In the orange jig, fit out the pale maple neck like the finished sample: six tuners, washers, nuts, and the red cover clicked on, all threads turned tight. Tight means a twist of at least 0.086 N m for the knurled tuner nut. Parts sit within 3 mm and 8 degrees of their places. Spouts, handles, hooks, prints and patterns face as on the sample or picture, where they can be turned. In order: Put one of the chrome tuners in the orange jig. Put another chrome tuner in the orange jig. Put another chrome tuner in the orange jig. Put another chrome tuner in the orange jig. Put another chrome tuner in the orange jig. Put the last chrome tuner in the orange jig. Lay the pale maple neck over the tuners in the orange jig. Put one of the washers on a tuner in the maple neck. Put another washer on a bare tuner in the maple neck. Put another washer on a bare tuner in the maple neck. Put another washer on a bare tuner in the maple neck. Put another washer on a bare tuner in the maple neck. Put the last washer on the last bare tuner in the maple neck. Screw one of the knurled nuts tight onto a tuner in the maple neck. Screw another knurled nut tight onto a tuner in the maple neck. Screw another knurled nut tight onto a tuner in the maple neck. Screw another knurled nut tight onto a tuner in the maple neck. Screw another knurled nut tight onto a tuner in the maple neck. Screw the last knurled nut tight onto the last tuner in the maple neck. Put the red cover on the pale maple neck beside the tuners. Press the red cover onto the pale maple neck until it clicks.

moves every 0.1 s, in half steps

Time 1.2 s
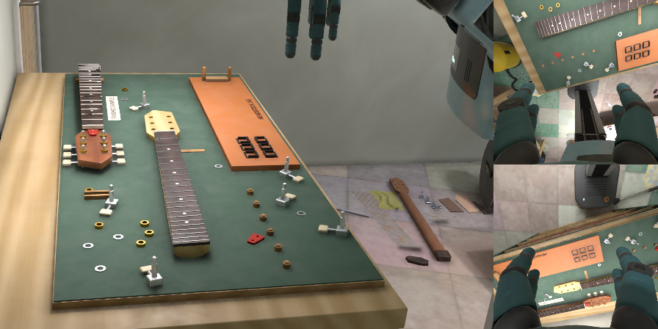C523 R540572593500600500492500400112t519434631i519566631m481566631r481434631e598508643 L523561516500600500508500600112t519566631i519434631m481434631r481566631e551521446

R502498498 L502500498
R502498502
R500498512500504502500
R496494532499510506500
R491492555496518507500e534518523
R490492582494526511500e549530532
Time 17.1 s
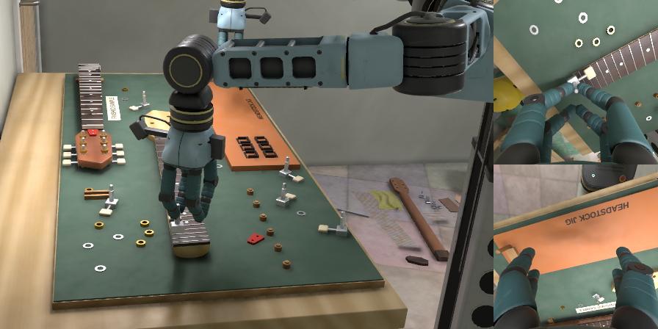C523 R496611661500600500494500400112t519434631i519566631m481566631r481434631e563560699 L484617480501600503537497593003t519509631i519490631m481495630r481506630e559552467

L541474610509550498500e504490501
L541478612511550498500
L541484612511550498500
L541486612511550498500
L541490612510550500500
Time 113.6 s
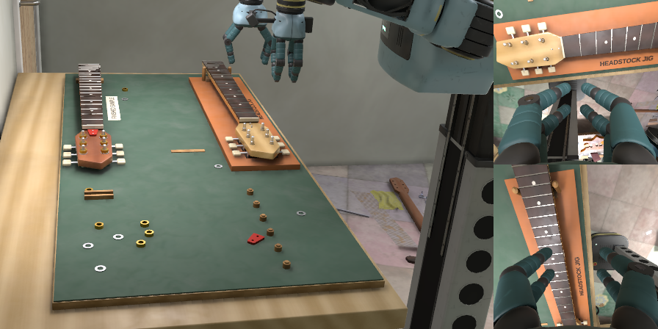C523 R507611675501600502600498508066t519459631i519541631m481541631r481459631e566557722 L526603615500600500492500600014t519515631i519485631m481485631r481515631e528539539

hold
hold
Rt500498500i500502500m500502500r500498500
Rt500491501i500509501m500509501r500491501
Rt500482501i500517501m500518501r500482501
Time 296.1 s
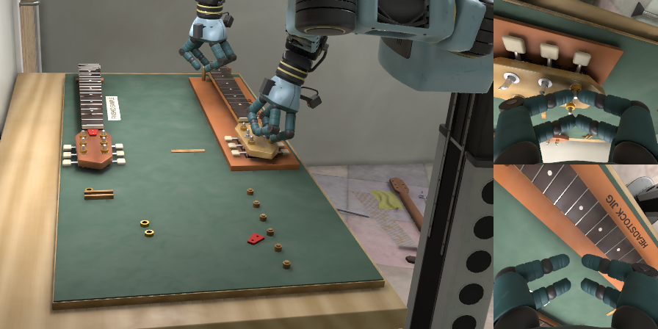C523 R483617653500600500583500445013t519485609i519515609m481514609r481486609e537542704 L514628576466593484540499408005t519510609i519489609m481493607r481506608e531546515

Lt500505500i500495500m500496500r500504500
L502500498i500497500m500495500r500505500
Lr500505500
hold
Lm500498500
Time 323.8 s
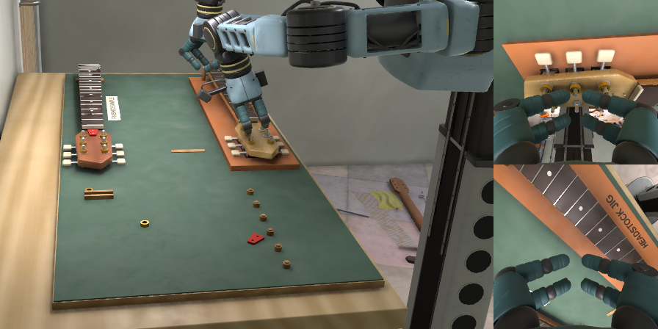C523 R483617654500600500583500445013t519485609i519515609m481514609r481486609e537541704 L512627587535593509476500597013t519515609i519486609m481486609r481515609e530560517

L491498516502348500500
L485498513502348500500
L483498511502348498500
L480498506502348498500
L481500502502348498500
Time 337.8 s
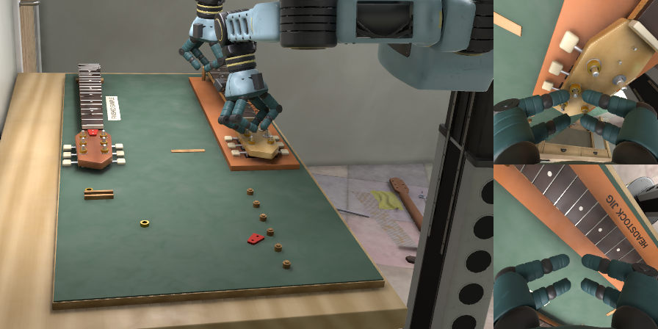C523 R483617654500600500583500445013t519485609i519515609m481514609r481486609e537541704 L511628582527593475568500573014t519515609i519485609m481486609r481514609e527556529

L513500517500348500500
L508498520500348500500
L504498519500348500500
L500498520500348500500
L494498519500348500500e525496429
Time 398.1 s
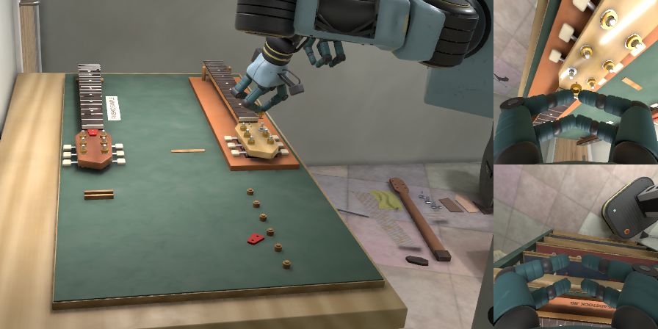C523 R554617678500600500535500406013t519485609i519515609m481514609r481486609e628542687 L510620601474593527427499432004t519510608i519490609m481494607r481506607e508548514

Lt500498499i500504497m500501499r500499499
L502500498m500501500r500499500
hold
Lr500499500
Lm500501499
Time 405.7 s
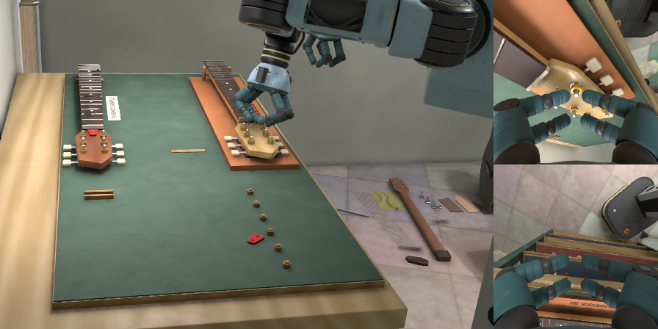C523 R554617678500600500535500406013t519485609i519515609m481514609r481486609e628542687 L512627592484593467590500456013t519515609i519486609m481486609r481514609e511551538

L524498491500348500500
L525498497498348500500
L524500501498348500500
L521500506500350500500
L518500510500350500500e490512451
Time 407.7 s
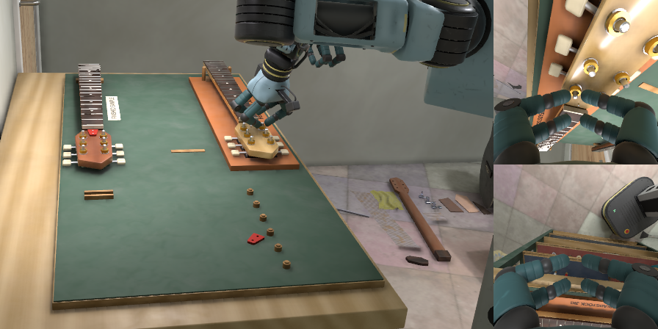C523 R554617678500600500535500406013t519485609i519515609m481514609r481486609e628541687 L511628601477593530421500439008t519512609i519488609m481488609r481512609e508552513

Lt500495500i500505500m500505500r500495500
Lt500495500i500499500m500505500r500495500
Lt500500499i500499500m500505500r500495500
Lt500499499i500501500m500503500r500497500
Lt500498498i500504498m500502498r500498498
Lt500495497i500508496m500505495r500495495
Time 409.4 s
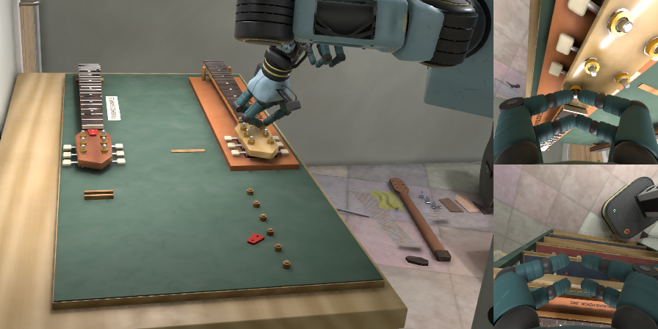C523 R554617678500600500535500406013t519485609i519515609m481514609r481486609e628541687 L512628601481593532415501448004t519510609i519490609m481494607r481506607e508551513

L522500502500636500500e503496476
L525500499502648500500
L526500495504652501500
L525500489504652501500
L522500484504654499500
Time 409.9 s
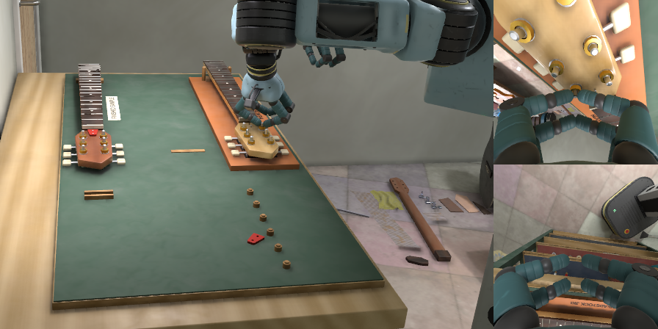C523 R554617678500600500535500406013t519485609i519515609m481514609r481486609e628541687 L517628602517593533411500546004t519509610i519490609m481494607r481506607e508553510

L518500481502654498500
L513500478502654498500
L509500475500652498500
L505500475500652500500
L499500473500652500500e508500583
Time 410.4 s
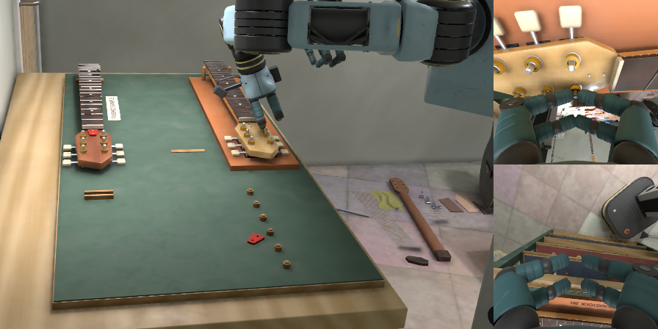C523 R554617678500600500535500406013t519485609i519515609m481514609r481486609e628541687 L520628597538593500501500600004t519509610i519490609m481494607r481506607e508558523

L495500474500652500500
L488500477500652500500
L486500481500652500500
L481500484500654500500
L480500490500654500500
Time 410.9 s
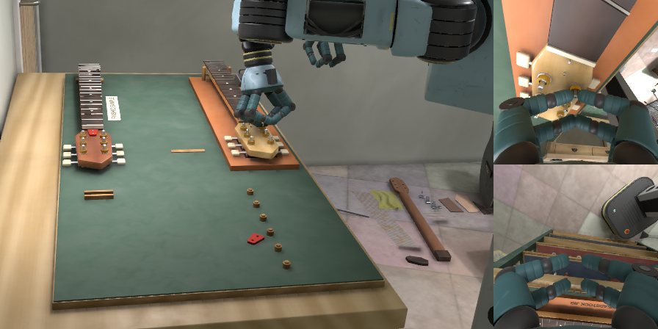C523 R555617678500600500535500406013t519485609i519515609m481514609r481486609e628540687 L517628592517593467590500544004t519509610i519489609m481494607r481506607e510556536

L476500495500652500500
L478500500500652500500e504472511
L478500506500652500500
L482500511500652500500
L483500513500652500500
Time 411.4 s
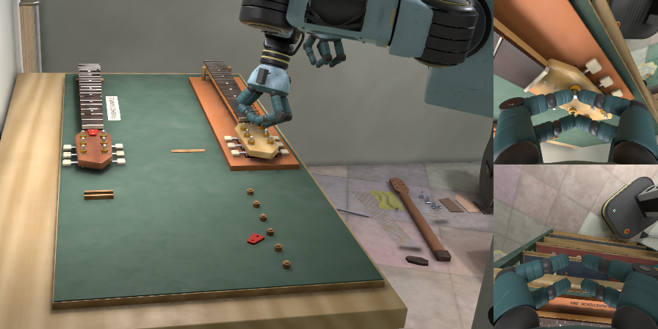C523 R555617678500600500535500406013t519485609i519515609m481514609r481486609e628541687 L512628592478593470580500440004t519509610i519489609m481494607r481506607e511551538

L489500516500640500500
L493500515500622502500
L496500511500588502500t500497497i500505497m500503498r500497498
L499500506500552500500t500501500i500501500m500499500r500499500
Lt500502500i500498500m500498500r500502500
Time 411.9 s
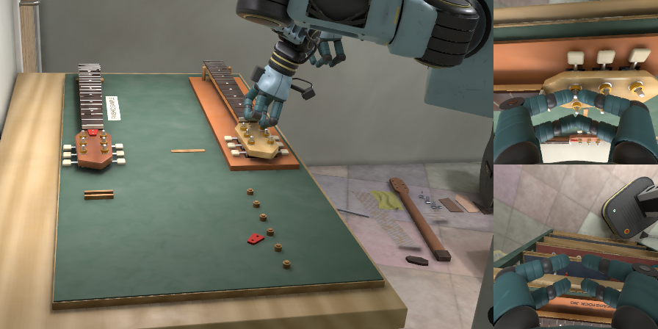C523 R554617678500600500535500406013t519485609i519515609m481514609r481486609e628541687 L509628596463593496512500401004t519510609i519490609m481493608r481506608e510547531

Lt500504500i500495500m500496500r500504500
Lt500505500i500494500m500496500r500505500
Li500497500m500495500r500506500
Lm500496501r500505501
Lm500497501
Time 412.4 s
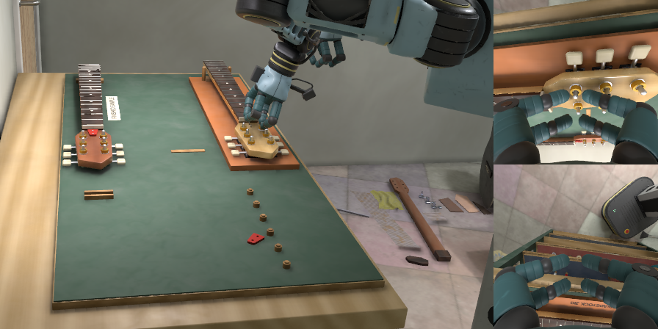C523 R554617678500600500535500406013t519485609i519515609m481514609r481486609e628541687 L509628596463593497509500400014t519515610i519485609m481488608r481512608e509547530

hold
Lt500499500
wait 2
L501498494500470500500
L504498489500438500500
L507498483500398500500
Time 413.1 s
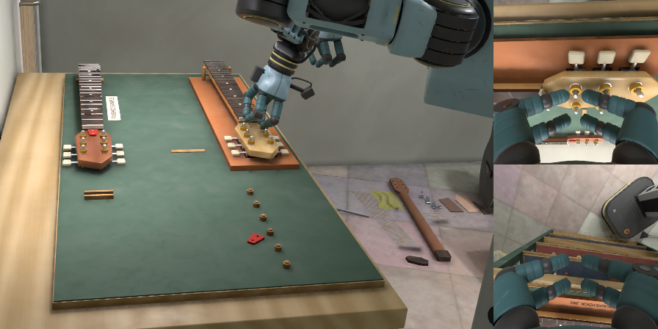C523 R554617678500600500535500406013t519485609i519515609m481514609r481486609e628541687 L509628595464593492523500403013t519514610i519485609m481486609r481514609e510548532

L512496482500372500500
L516496483500356500500e509520538
L520496484500350500500
L523498486500350500500
L524498491498350500500
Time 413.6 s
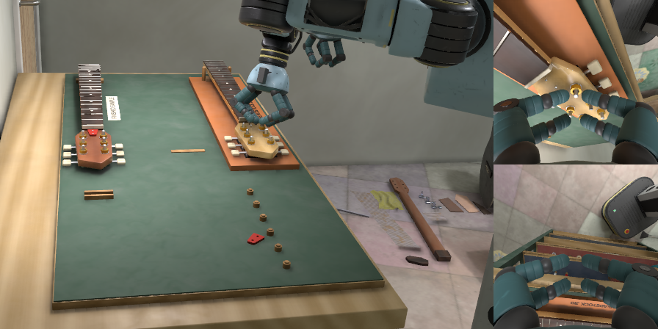C523 R554617678500600500535500406013t519485609i519515609m481514609r481486609e628541687 L513627592488593465594500466013t519514610i519485609m481486609r481514609e511552538

L523498497498350500500
L522498502498348500500
L521500506500348500500
L520500510500348500500e489512453
L516500513500348500500e488506447
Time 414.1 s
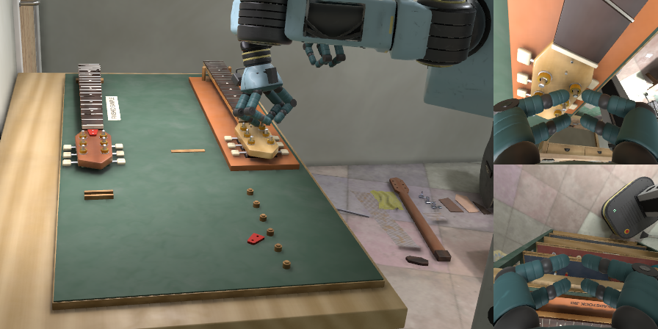C523 R554617678500600500535500406013t519485609i519515609m481514609r481486609e628541687 L519627593526593473573500569013t519514610i519485609m481486609r481514609e510557533

L513498517500348500500
L506498520500348500500
L502498521500348498500
L496498520500348498500
L492498519500348498500
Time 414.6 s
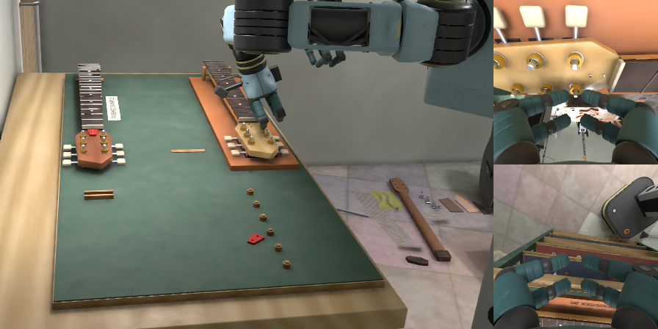C523 R554617678500600500535500406013t519485609i519515609m481514609r481486609e628541687 L520627598536593511472500596013t519514610i519485609m481486609r481514609e508557518

L489498516500348498500e504478442
L485498513500348498500e504468458
L482498511502348498500e504466470
L480500506502348500500
L481500502502348498500
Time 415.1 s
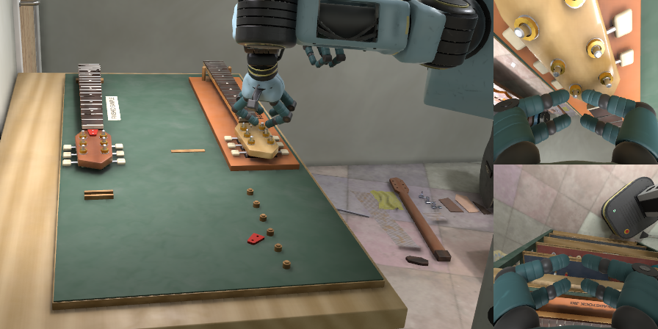C523 R554617678500600500535500406013t519485609i519515609m481514609r481486609e628542687 L516628602507593536402500518013t519514610i519485609m481486609r481514609e509551509

L480502496502350498500
L481502494502366498500
L485500493502390500500t500495500i500505500m500505501r500495501e496502538
L491500494500430500500
L497500495500464502500t500494499i500505499m500505500r500495500
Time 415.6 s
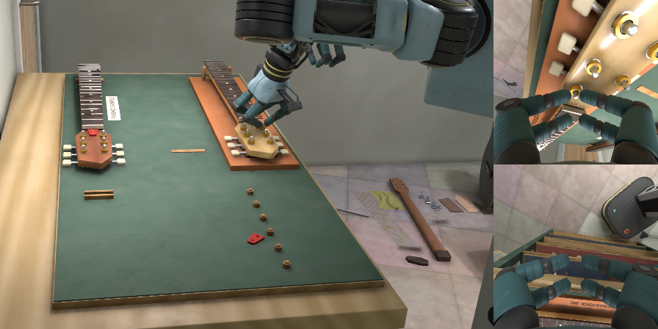C523 R554617678500600500535500406013t519485609i519515609m481514609r481486609e628541687 L511628601476593529424501435007t519511610i519488609m481489609r481511609e508551515

Lt500500499i500505500m500505500r500495500
Li500505500m500505500r500495500
Lt500498499i500501499m500501499r500499499
Lt500495498i500503497m500503497r500497497
Lt500493496i500506495m500505494r500495494
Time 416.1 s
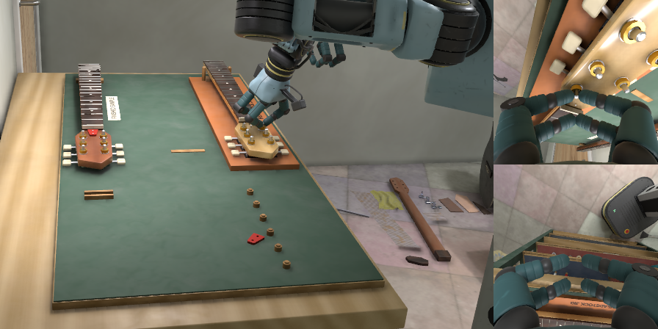C523 R554617678500600500535500406013t519485609i519515609m481514609r481486609e628541687 L511628601474593527427500431004t519510609i519490609m481493609r481507609e508551516

L500500498i500508495m500506495r500494495
Lt500494496i500508494
hold
L504500501500516500500
L507500504500544500500
L513500505500580498500
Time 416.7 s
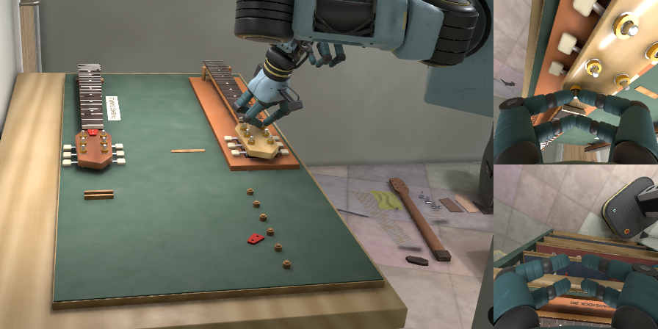C523 R554617678500600500535500406013t519485609i519515609m481514609r481486609e628541687 L512628601478593530419500442004t519510609i519490609m481494607r481506607e508551515

L518500504500614500500
L522500502502636500500e504498472
L525500499502648500500
L524500495502652500500
L522500490502652498500
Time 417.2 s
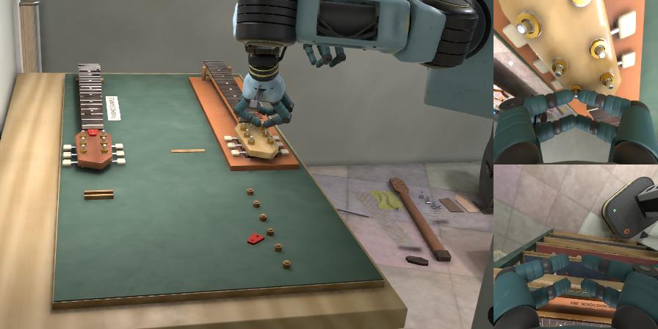C523 R555617678500600500535500406013t519485609i519515609m481514609r481486609e628542687 L517628602513593534407500536004t519510609i519489609m481494607r481506607e509551510

L521500486502652498500
L518500481502654498500
L515500478502654498500
L509500475502654498500
L503500474500652498500e504508580
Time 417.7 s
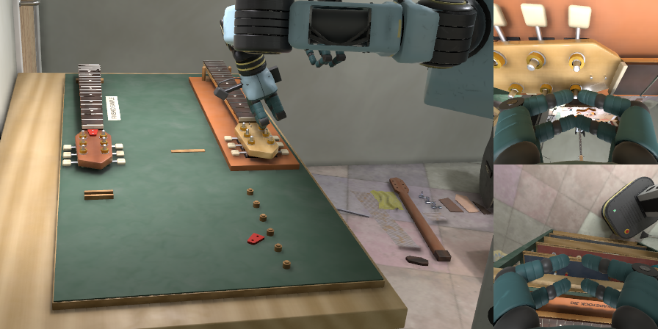C523 R554617678500600500535500406013t519485609i519515609m481514609r481486609e628542687 L520628597537593504490500599004t519510609i519489609m481494607r481506607e508557520

L499500475500652500500e508498581
L495500476500652500500
L488500477500654500500
L486500481500654500500
L480500486500654502500
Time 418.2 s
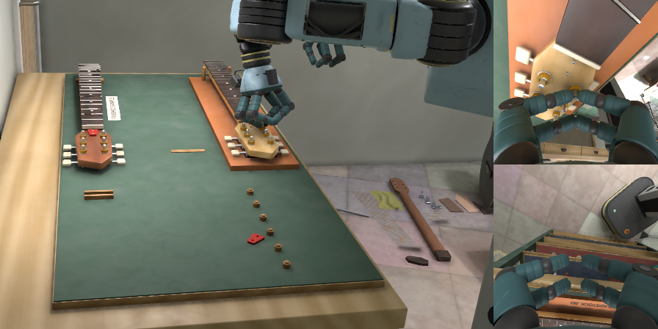C523 R554617678500600500535500406013t519485609i519515609m481514609r481486609e628541687 L518628592521593469584499554004t519510609i519489609m481494607r481506607e510556534

L480500490500652502500
L476500495500652502500e507476524
L478500500500652500500e504472511
L478500506500652500500
L482500511500652500500
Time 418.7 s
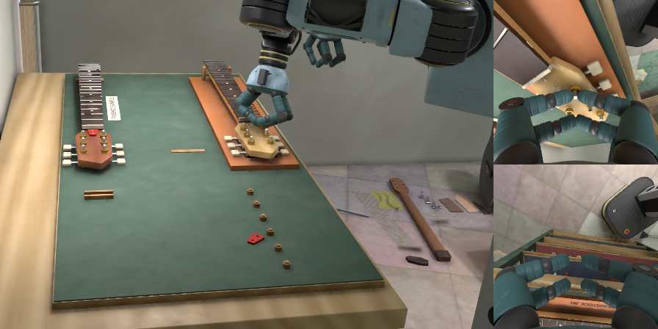C523 R555617678500600500535500406013t519485609i519515609m481514609r481486609e628541687 L512628592481593468586500449004t519510609i519489609m481494607r481506607e511552539

L483500515500652500500
L489500516500642502500
L493500515500622502500
L498500512500590502500t500497498i500505497m500503498r500497498
L499500506500550500500t500500501i500501500m500499500r500499500
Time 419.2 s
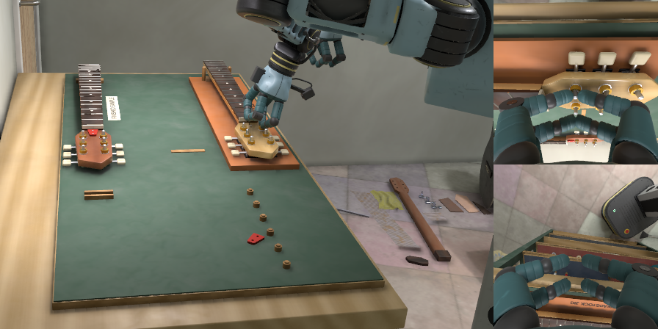C523 R554617678500600500535500406013t519485609i519515609m481514609r481486609e628541687 L509628596463593495514500401004t519510609i519489609m481494607r481506607e510547532

Lt500502500i500498500m500498500r500502500
Lt500505500i500495500m500496500r500504500
L500500498500500500500i500495500m500496500r500505500
Li500498500m500495500r500506500
Lm500496501r500505501
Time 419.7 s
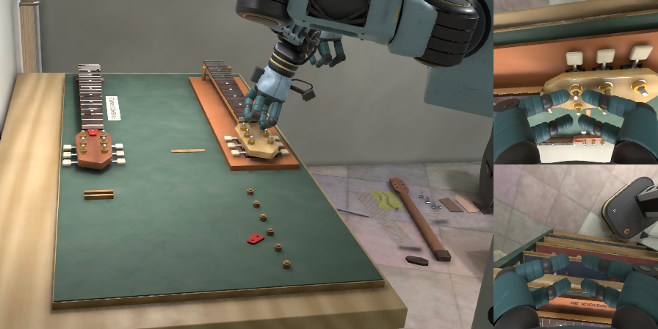C523 R554617678500600500535500406013t519485609i519515609m481514609r481486609e628541687 L509628596463593497510500400013t519514609i519485609m481488608r481512608e509547531

hold
hold
hold
L501500494500472500500
L504498489500438500500
L507496483500398500500
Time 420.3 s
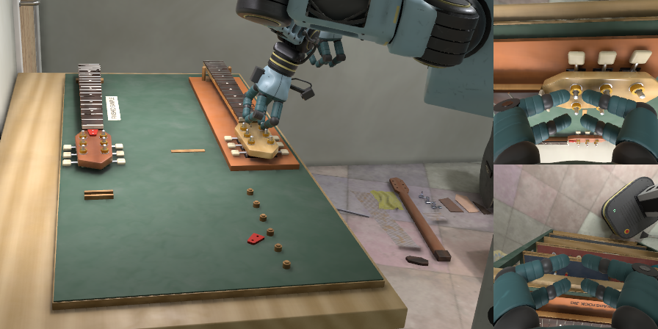C523 R554617678500600500535500406013t519485609i519515609m481514609r481486609e628541687 L509628596464593492523500403013t519515609i519486609m481487608r481514609e510548532

L512496480500372500500m500499500
L516496481500358500500e509520538
L520498484500352500500
L521498488500350500500
L524498491500348500500
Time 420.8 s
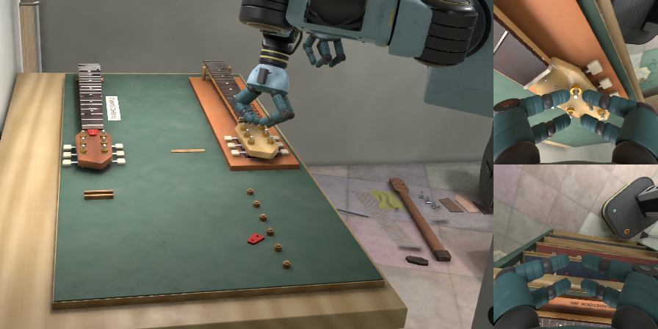C523 R554617678500600500535500406013t519485609i519515609m481514609r481486609e628541687 L513628592487593465594500466013t519515609i519486609m481486609r481514609e511552539

L525498497500348500500
L524498501498348500500
L521500506498348500500
L518500510500348498500e489512455
L515500515500348500500
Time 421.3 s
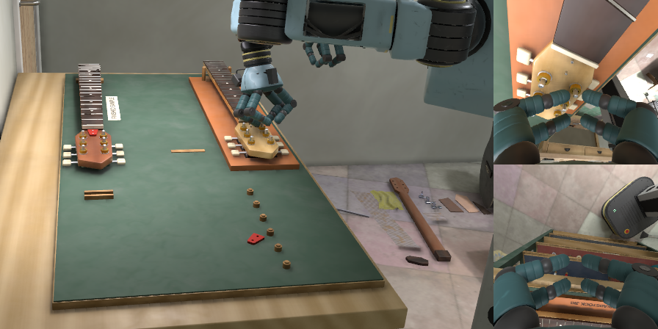C523 R554617678500600500535500406013t519485609i519515609m481514609r481486609e628541687 L518628593526593473573500569013t519515609i519486609m481486609r481514609e510557534

L513498517500348500500
L506498520500348500500
L502498521500348498500
L496498520500348498500e497488424
L492498519500348498500
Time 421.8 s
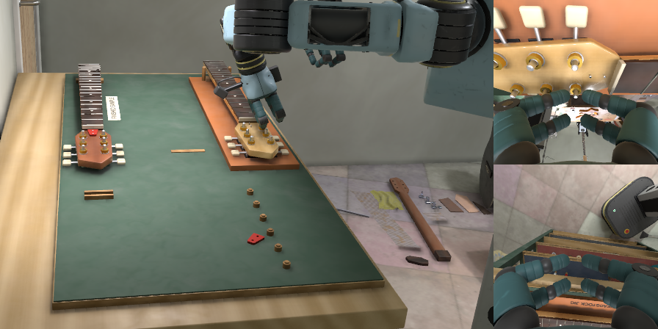C523 R554617678500600500535500406013t519485609i519515609m481514609r481486609e628541687 L520628598536593510472500596013t519515609i519486609m481486609r481514609e508557519

L489498516500348500500
L485498513502348498500
L482498509502348498500
L480500506502348498500
L481502502500348498500
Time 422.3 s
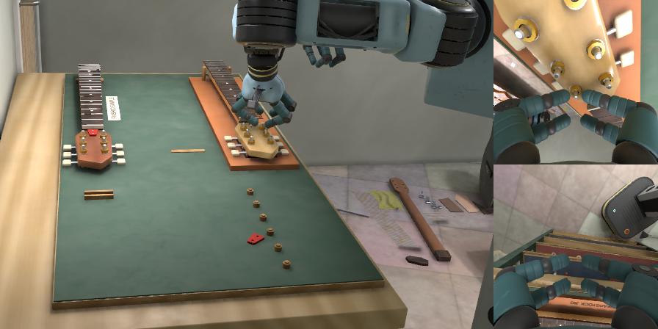C523 R554617678500600500535500406013t519485609i519515609m481514609r481486609e628541687 L516628602507593537402500518013t519515609i519486609m481486609r481514609e509551509

L480502498500352498500e498488530
L483500494502366500500
L485500493502390500500t500495500i500505500m500504501r500496501
L491500494502428500500
Lt500495500i500505500m500505500r500495500
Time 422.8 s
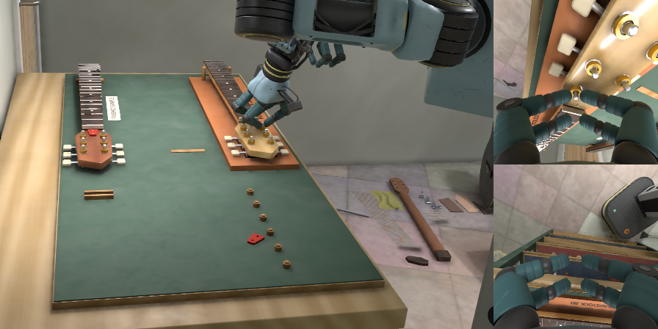C523 R554617678500600500535500406013t519485609i519515609m481514609r481486609e628541687 L511628601476593529424501435007t519511609i519489609m481488609r481512609e508550515

Lt500500499i500505500m500505500r500495500
Li500500499m500505500r500495500
Lt500501500i500499500m500505500r500495500
Lt500494496i500509493m500507494r500493494
Lt500488492i500517487m500514486r500486486
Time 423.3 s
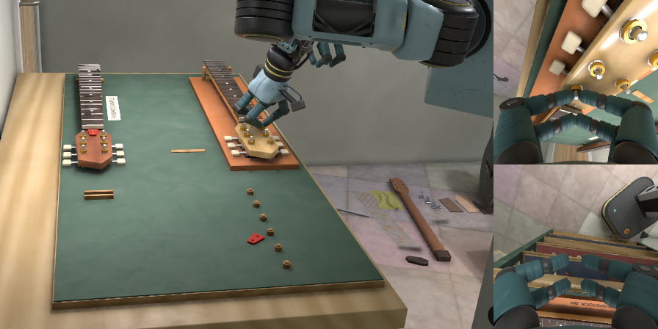C523 R554617678500600500535500406013t519485609i519515609m481514609r481486609e628541687 L511628601475593528427501431005t519511609i519490609m481494609r481506609e508551516

Lt500485487i500522479m500518479r500482479
Lm500517482r500483482
hold
Lm500516484
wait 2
L504500499500526502500
L508500502500556502500e502492482
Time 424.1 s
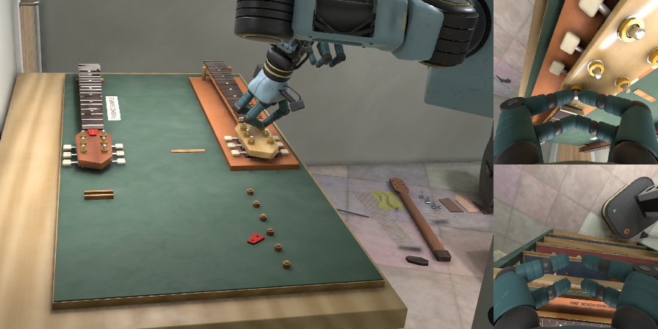C523 R554617678500600500535500406013t519485609i519515609m481514609r481486609e628541687 L511628601476593529423500436004t519510609i519490609m481495606r481505606e508551515

L514500503500594500500e503490474
L520500504500618500500
L520500500502634500500
L523500498502640500500
L522500492502640500500
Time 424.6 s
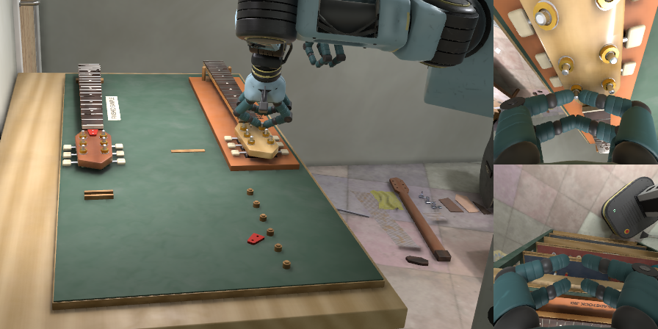C523 R555617678500600500535500406013t519485609i519515609m481514609r481486609e628541687 L516628602507593536402500517004t519510609i519490609m481495606r481505606e509550510

L520500490502642500500
L519500486502642498500
L516500483502642498500
L512500480502642498500
L509500477502642498500
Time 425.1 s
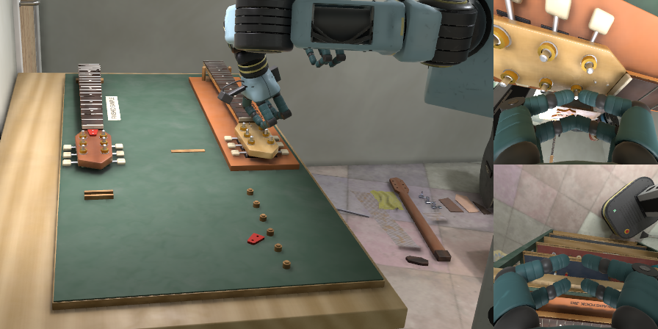C523 R555617678500600500535500406013t519485609i519515609m481514609r481486609e628541687 L520628599534593514463500593004t519510609i519490609m481495606r481505606e508556516

L505500476502642498500e501506574
L500500478500642498500
L496500479500642500500
L492500480500642500500
L487502481500642500500
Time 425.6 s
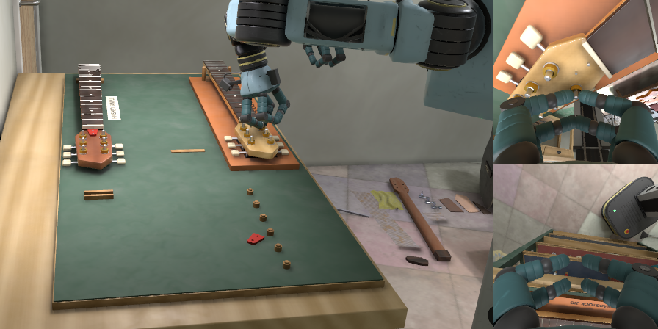C523 R554617678500600500535500406013t519485609i519515609m481514609r481486609e628542687 L519628593530593478559500580004t519510609i519490609m481495606r481505606e509556531

L485500485500640500500
L484500489500636500500
L483500493500632500500e509482535
L482500496500626500500
L484500499500618500500
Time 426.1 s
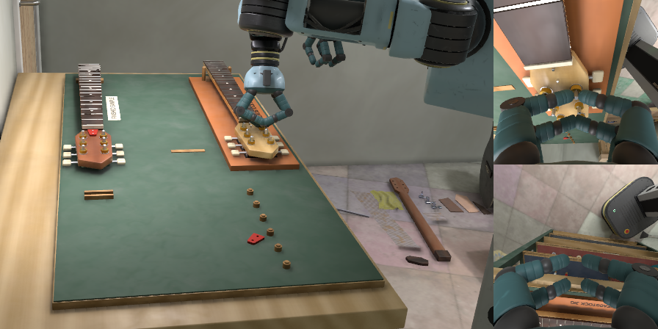C523 R554617678500600500535500406013t519485609i519515609m481514609r481486609e628541687 L514628591499593463600500498004t519510609i519490609m481495606r481505606e511554539

L485502501500610500500
L487502503500604500500
L489502506500598500500
L491500506500590500500
L493500507500582500500
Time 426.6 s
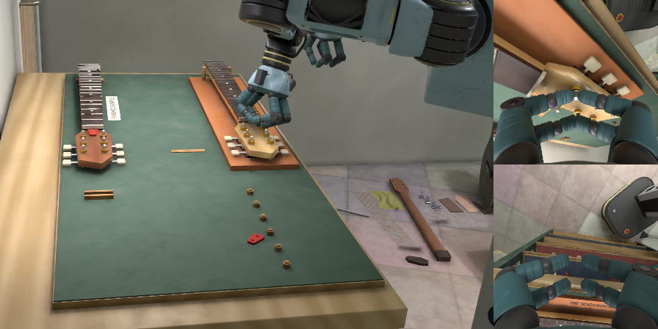C523 R554617678500600500535500406013t519485609i519515609m481514609r481486609e628541687 L511628593475593473574500433003t519510608i519490609m481495606r481505606e511550538

L494500507500576500500
L496500507500568500500
L499500506500560500500t500489491i500517484m500513488r500487488
L499502504500540500500t500496497i500507495m500505496r500495496
L502502502500522500500t500501500i500499500m500499500r500501500
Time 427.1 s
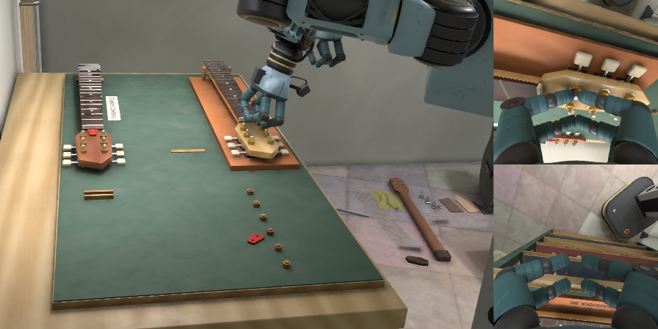C523 R554617678500600500535500406013t519485609i519515609m481514609r481486609e628541687 L510628595466593486540501408004t519510608i519490609m481494607r481505607e510548534

L502502500t500503500i500497500m500497500r500503500
Lt500505500i500495500m500496500r500504500
Lt500504500
Lt500501500
L501498496t500500501m500496501r500504501
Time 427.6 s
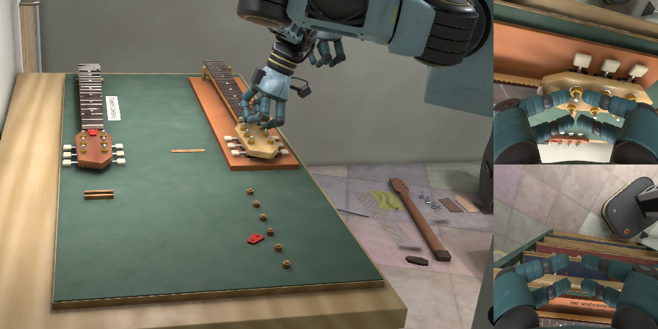C523 R554617678500600500535500406013t519485609i519515609m481514609r481486609e628541687 L510629595466593486538500408013t519514608i519486609m481490607r481510607e510548534

Lm500496501r500504501
Lm500496502r500504502
hold
hold
L497488493500498500500
L491478484t500505500i500496500m500495500r500505500
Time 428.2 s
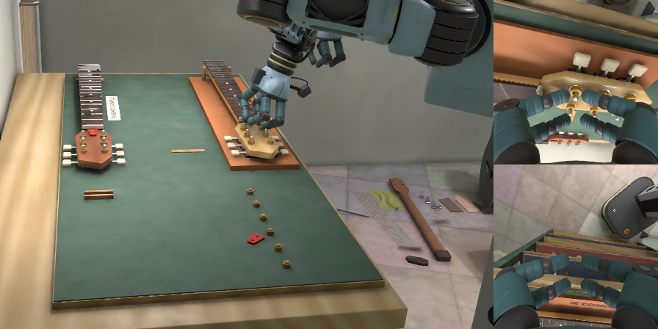C523 R554617678500600500535500406013t519485609i519515609m481514609r481486609e628541687 L510628595466593486538500408013t519514609i519485609m481486609r481514609e510548534

L478468467500492500500
L464466448502488498500
L448466424503482496500t500501500i500498500r500502500
L438470404503480496500
L435476387503476496500e504486391
